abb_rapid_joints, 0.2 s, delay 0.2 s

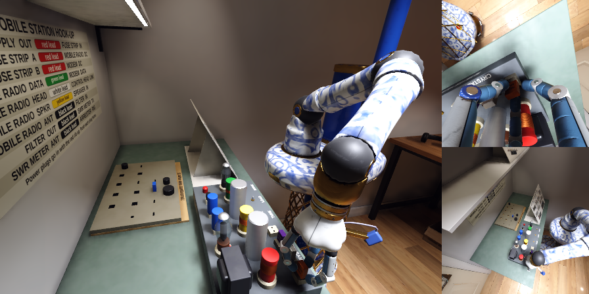R joints -81 58 -57 87 47 60 -2, 445 376 91, 9 -4 -100, 95 30 7, 24, tips 0 -20 147, 17 10 146, -17 10 146. Torso joints 577. Base. Camera 756 566 497, -45 -80 -40, -88 48 3
MoveAbsJ [-81.0,57.7,-56.5,86.5,47.5,60.0,-1.9], vmax, fine, tool0;
g_MoveTo 24.3;
Set_thumb [0.0,-20.4,146.6];
Set_index [17.4,10.1,146.3];
Set_middle [-17.1,10.1,146.3];
Set_torso [577.3];
Set_base [0.0,0.0,0.0];

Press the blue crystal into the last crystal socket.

MoveAbsJ [-81.4,55.6,-57.8,85.9,45.6,62.2,-1.1], vmax, fine, tool0;
g_MoveTo 25.9;
Set_thumb [0.0,-20.8,146.4];
Set_index [18.0,10.3,146.5];
Set_middle [-18.6,11.1,146.3];
Set_base [0.1,-0.1,0.0];
